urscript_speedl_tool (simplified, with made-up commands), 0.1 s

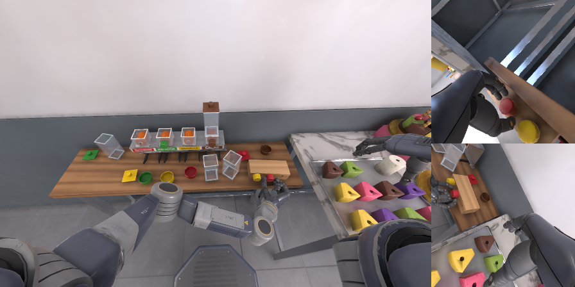R 470 366 231, 14 99 9, -53 0 85, 96, tips 15 -12 123, 21 106 124, 4 106 125, -13 107 122, -28 104 102. L 234 586 298, 1 8 100, -94 -34 3, 40, tips 15 -19 125, 23 -74 125, 6 -74 125, -10 -40 66, -21 -39 60. Base. Camera 1418, 0 76 65, 100 0 0

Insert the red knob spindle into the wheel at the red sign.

right: speedl(in_tool([0.000, 0.000, 0.000, 0.00, 0.00, 0.00]), a=5)
right: rq_move(0)
right: set_thumb([0.000, 0.000, 0.000])
right: set_index([0.000, 0.000, 0.000])
right: set_middle([0.000, 0.000, 0.000])
right: set_ring([0.000, 0.000, 0.000])
right: set_little([0.000, 0.000, 0.000])
left: speedl(in_tool([-0.002, 0.002, 0.010, 0.00, 0.00, 0.00]), a=5)
left: rq_move(168)
left: set_thumb([0.000, -0.055, 0.001])
left: set_index([-0.002, 0.047, -0.005])
left: set_middle([0.000, 0.041, -0.001])
left: set_ring([0.000, 0.000, 0.000])
left: set_little([0.000, 0.000, 0.000])
set_base([0.000, 0.000, 0.00])
